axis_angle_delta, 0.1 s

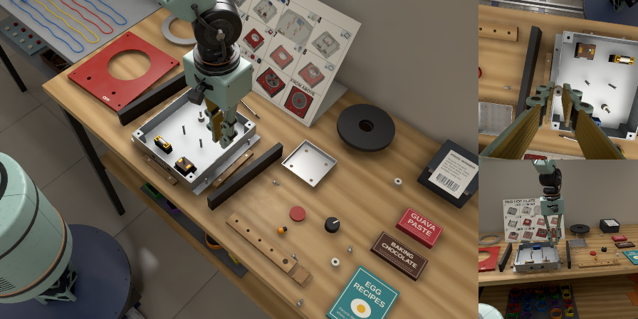R 77 -614 116, -2 -1 -100, 75 66 -2, 16. Base. Camera -534 -585 947, 54 -6 -84, -12 -99 0

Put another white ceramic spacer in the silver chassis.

position: 5.8 0.5 -0.2; rotation: 0.20 -0.98 0.09 1.4; gripper: 1.0
base: 0.0 0.0 0.0
